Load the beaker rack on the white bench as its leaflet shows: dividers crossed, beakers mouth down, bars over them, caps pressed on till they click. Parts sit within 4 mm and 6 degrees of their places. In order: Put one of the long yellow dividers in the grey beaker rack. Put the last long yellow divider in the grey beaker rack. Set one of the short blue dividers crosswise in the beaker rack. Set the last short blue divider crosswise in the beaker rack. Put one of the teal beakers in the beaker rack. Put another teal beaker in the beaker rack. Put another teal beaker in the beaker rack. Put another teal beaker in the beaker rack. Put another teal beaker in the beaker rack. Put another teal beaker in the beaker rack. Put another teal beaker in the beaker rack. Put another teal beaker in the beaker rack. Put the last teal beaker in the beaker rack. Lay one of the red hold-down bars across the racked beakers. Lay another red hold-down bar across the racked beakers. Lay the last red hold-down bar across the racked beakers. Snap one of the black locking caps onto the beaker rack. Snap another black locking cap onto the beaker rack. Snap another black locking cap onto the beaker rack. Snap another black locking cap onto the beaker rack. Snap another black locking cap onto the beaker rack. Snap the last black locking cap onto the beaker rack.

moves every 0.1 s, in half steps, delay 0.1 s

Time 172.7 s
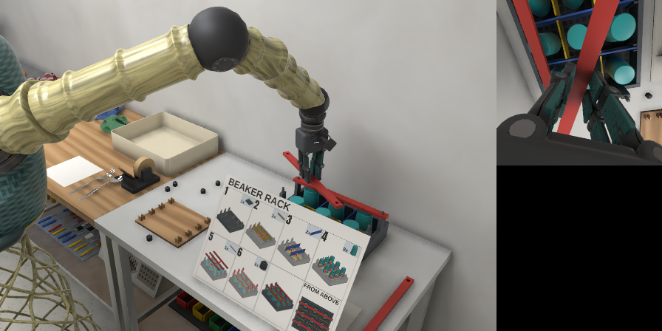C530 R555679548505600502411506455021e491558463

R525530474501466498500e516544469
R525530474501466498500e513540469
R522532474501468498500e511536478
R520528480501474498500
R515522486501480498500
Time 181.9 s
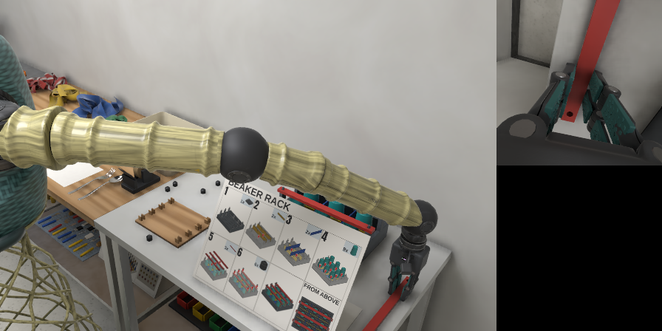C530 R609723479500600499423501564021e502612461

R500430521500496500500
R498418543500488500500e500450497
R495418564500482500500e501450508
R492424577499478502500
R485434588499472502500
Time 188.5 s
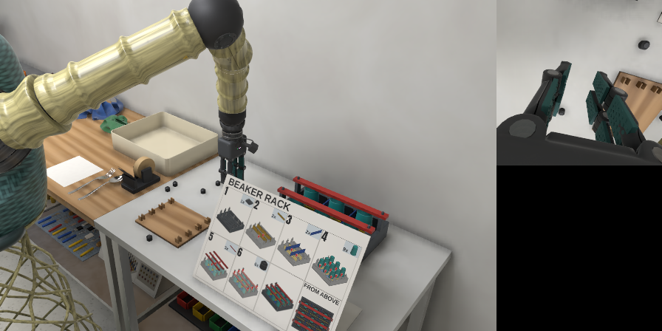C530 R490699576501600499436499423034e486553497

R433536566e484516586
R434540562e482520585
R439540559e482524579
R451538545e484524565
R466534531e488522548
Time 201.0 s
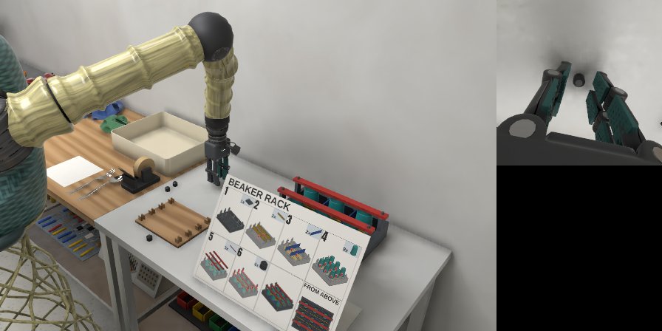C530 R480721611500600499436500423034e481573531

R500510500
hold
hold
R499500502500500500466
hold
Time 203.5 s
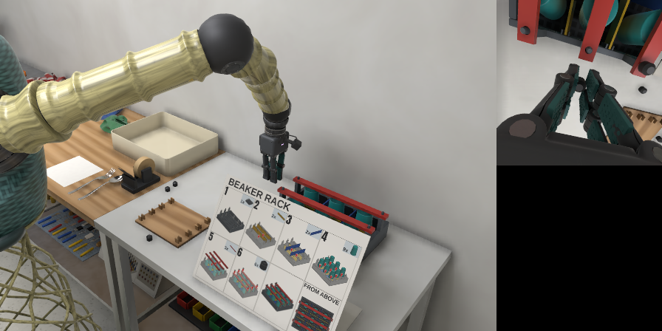C530 R530691567500600500436500423013e493561477

R532492472
R519494484
R508496494
hold
hold
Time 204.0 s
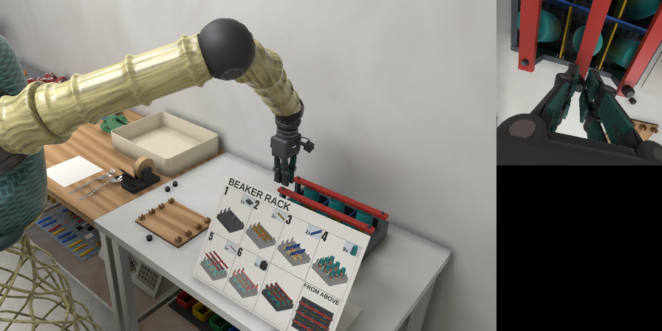C530 R535689562500600499436499423013e493562473

hold
hold
hold
R497498503
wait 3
R500508500
R499518502
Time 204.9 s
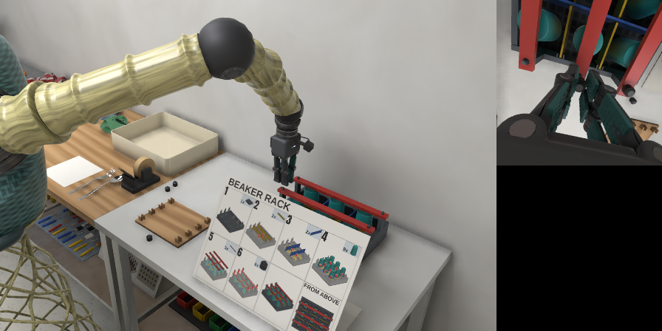C530 R535689563500600499436500423013e493562474

R499520502
R499518502
R498516499
R498516499
R499516502
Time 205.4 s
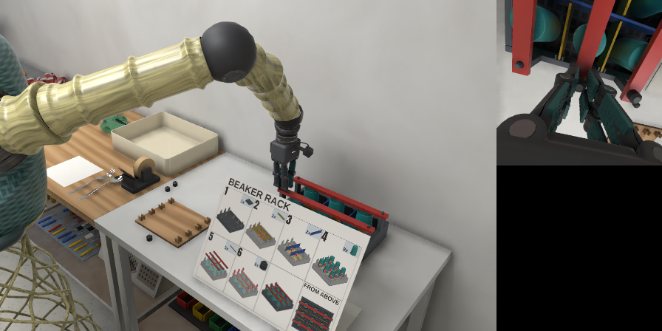C530 R535695562500600499436499423013e494565475

R499514502
R499514502
hold
hold
R499504502
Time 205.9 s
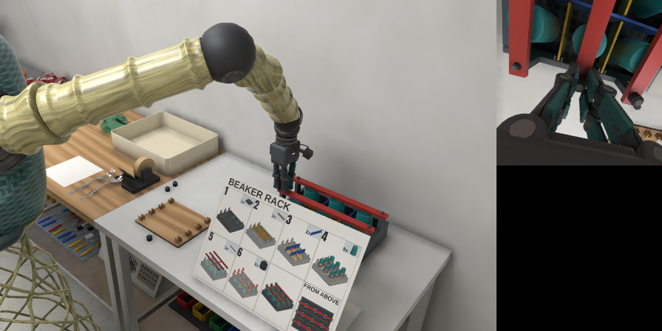C530 R535695562500600499436499423013e494565476

R499496502
R499494502
hold
hold
R499494502500500500521
hold
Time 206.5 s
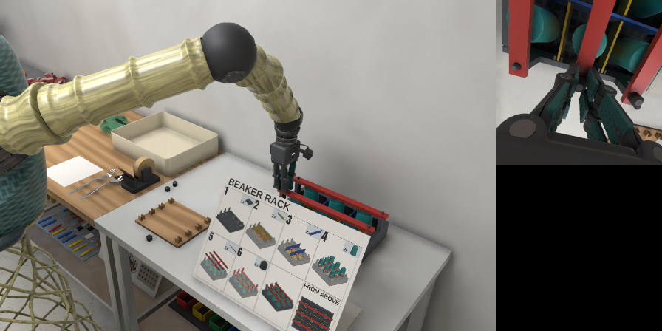C530 R535695562500600499436499423013e494564476

hold
hold
hold
hold
hold
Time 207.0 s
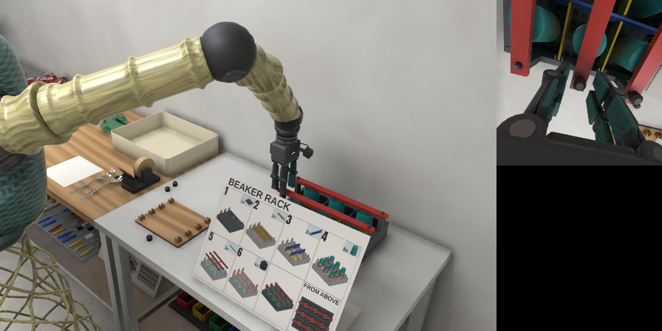C530 R535695563500600499436499423034e494564476

R497480500e498494490
R496462502e495484485
R482458508500506500500e490474494
R466464518500514500500e486468507
R444474531500522500500e483464523
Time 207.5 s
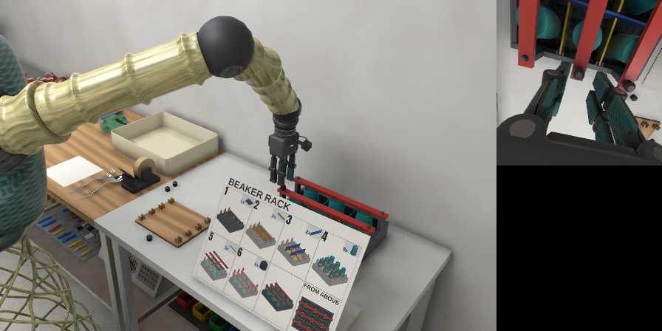C530 R531687564500600499432500427034e492559474

R425486538500530500500e482460537
R415498541500534500500e480464548
R414506542500534500500e479466556
R413512544499534502500e478470563
R414514545499534502500e475472569
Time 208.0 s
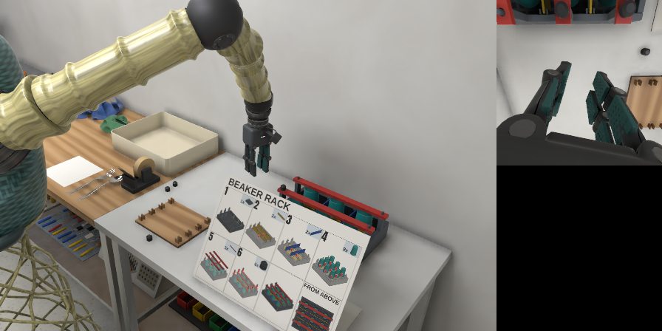C530 R509687575501600499413500451034e486549488

R413518544500536500500e472476573
R413518544500536500500
R413520544500534500500
R414522542500534500500
R413526544502536501500
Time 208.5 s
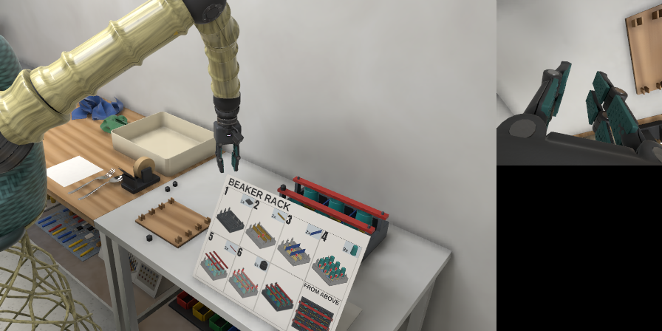C530 R485692587501600499402501483034e476542511

R413528544502534501500e457492584
R413530544500534500500e453496586
R414532542500536500500e446498591
R414534542502536501500e439500593
R414536542502534501500e436506593
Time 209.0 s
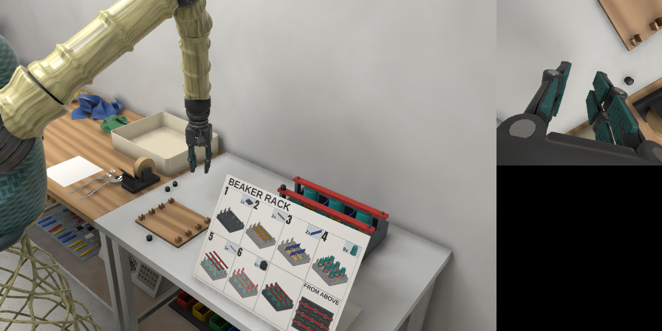C530 R462701599501600499401501516034e461540536

R418540540500532500500
R426542537500530500500
R443540530500524500500
R459536520502516501500
R475528510502508501500
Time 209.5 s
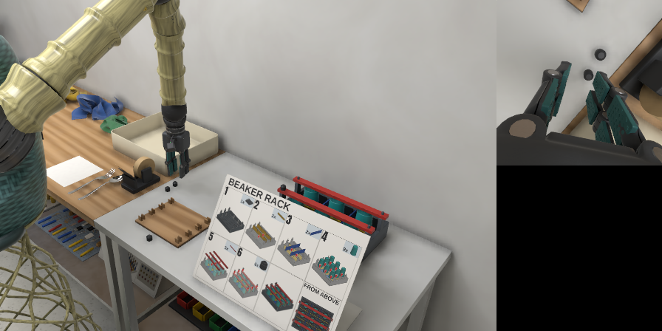C530 R444712608501600499408501540034e445545556

R489518504500504500500
R496508502
hold
hold
hold
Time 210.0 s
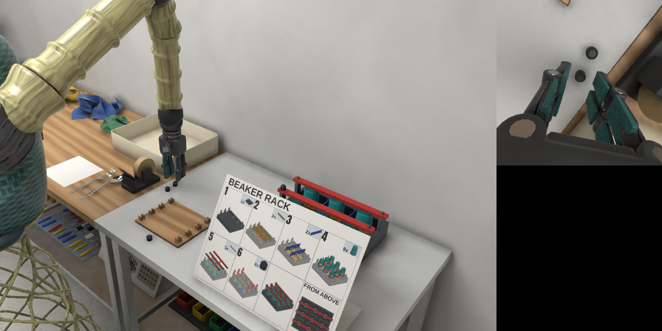C530 R442714608501600499409501542034e443547559

hold
hold
R500500500
R501500498
hold
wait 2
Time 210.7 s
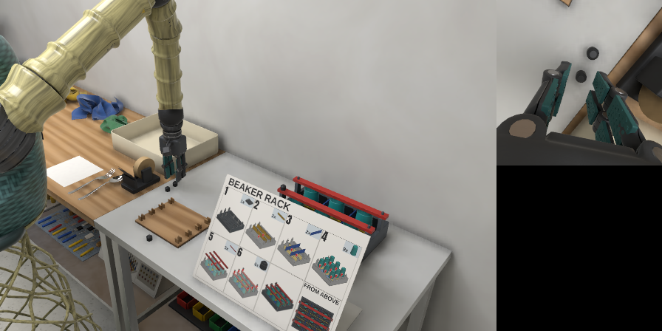C530 R443714608501600499409501542034e444547559

R496514502
R496530502
R496534502
R499528502
R500518500
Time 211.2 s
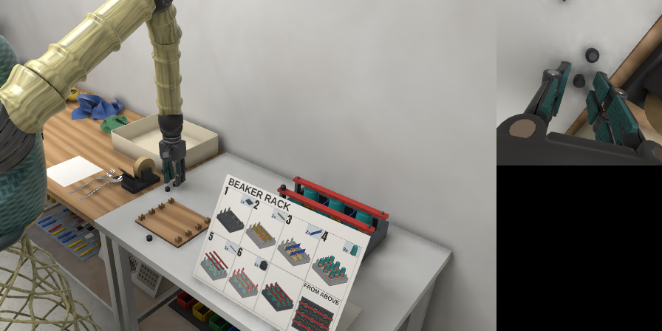C530 R442721609501600499409501542034e443551563

R500512500
hold
hold
R498500499500500500466
hold
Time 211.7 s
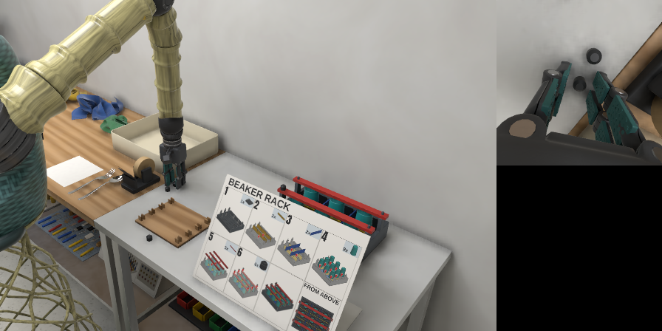C530 R442723609501600499409501542029e443553564

hold
hold
hold
R500498500
hold
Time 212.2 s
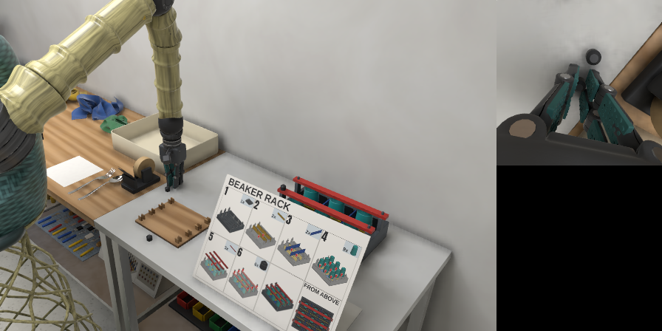C530 R442722609501600499409501542013e443553564

hold
hold
R501480498
R507460498500498500500
R529448491500490500500e537468448
R556446484500480500500e562474427
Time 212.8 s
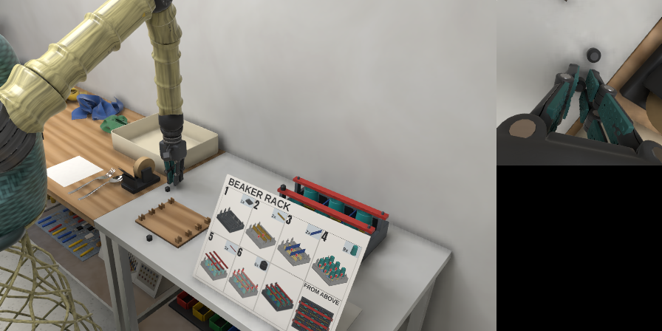C530 R443717608501600499408501540013e446547558

R579450478500472503500e577484413
R595458476500468503500e581494409
R600464472500466500500e582504404
R598466471500464497500
R601470471501464498500
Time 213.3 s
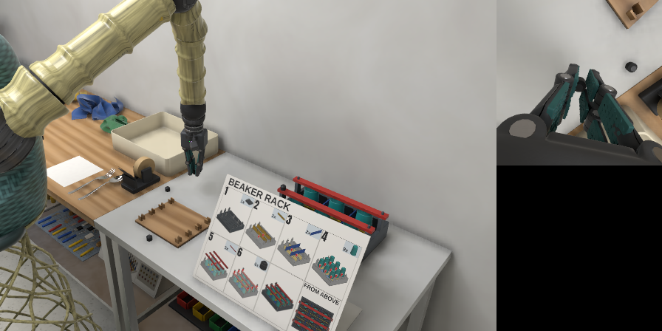C530 R467705602500600499401500513013e467546533

R603474472500464500500
R604478471500464500500
R604476471498464499500e552528418
R603476472498464499500
R601480471500464500500
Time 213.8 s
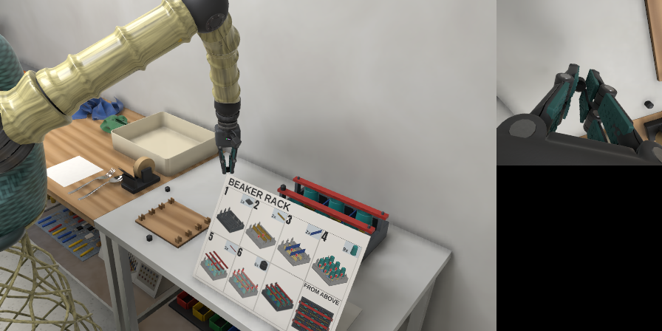C530 R495698594500600499402500478013e483553510

R603482472501464498500
R604482471501464498500
R603482472500464500500e530538447
R603482472500462497500e527540450
R601484471500464497500
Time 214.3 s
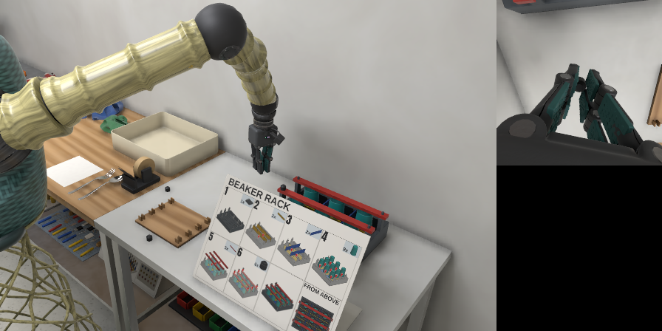C530 R524692586500600499416499446013e492564494

R597486473501466498500
R582488478500470500500
R565490482498476499500
R543492490500484497500
R522496495501492498500
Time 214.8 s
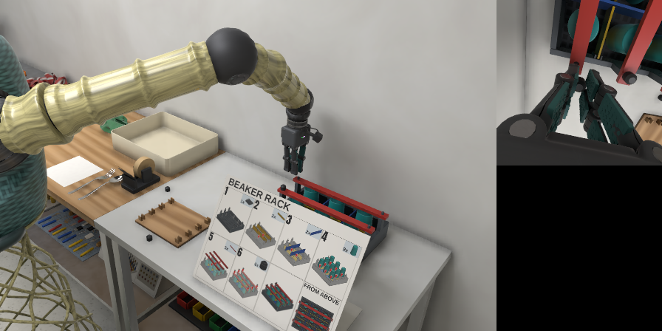C530 R547690579500600499434499425013e495571489

R510496498501496498500
hold
hold
hold
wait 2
R497500503
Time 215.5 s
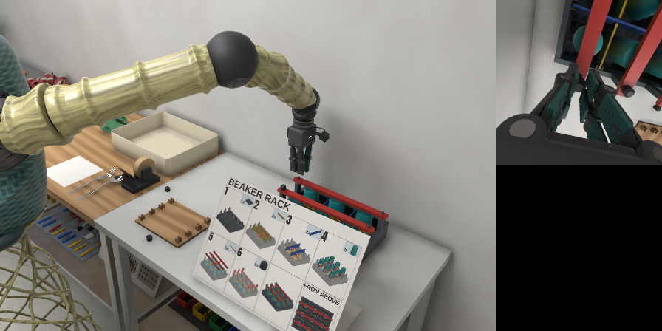C530 R549689579501600500436500423013e495572488

hold
hold
hold
R498508499
R498516499
R500520500
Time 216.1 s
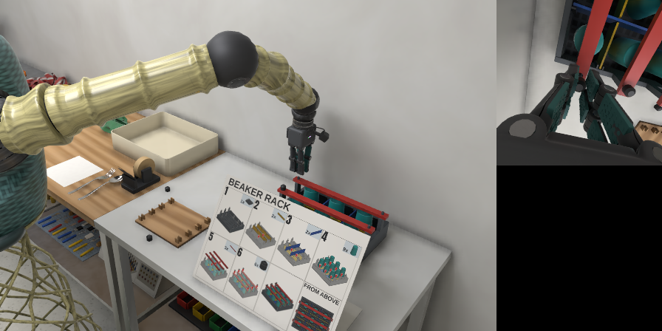C530 R548690579500600500436500423013e496573489

R499518502
R499516502
R499514502
R499516502
R499516502e504514501
